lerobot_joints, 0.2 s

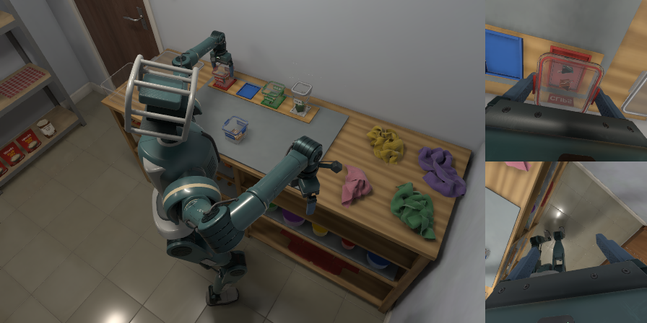R joints -16 134 34 105 -47 89 -146, 385 -288 368, 0 0 -100, 0 -100 0, 110. L joints 56 84 -59 41 -90 85 0, 302 758 101, 0 0 -100, -69 72 0, 105. Torso joints 420. Base. Camera 152 -817 1254, 7 62 -78, 97 -22 -9
{"right_j1.pos": -15.9, "right_j2.pos": 133.9, "right_j3.pos": 34.2, "right_j4.pos": 104.5, "right_j5.pos": -46.6, "right_j6.pos": 89.4, "right_j7.pos": -146.0, "right_grip.pos": 100, "left_j1.pos": 56.0, "left_j2.pos": 83.5, "left_j3.pos": -59.3, "left_j4.pos": 40.5, "left_j5.pos": -89.8, "left_j6.pos": 85.0, "left_j7.pos": 0.0, "left_grip.pos": 95, "t1.pos": 420.1, "forward.pos": 0.0, "left.pos": 0.0, "turn_left.pos": 0.0}

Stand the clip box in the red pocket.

{"right_j1.pos": -15.9, "right_j2.pos": 134.0, "right_j3.pos": 34.2, "right_j4.pos": 104.5, "right_j5.pos": -46.6, "right_j6.pos": 89.4, "right_j7.pos": -146.1, "right_grip.pos": 100, "left_j1.pos": 54.5, "left_j2.pos": 82.6, "left_j3.pos": -59.8, "left_j4.pos": 39.4, "left_j5.pos": -88.7, "left_j6.pos": 83.3, "left_j7.pos": -0.5, "left_grip.pos": 100, "t1.pos": 420.2, "forward.pos": 0.0, "left.pos": -0.1, "turn_left.pos": 0.0}
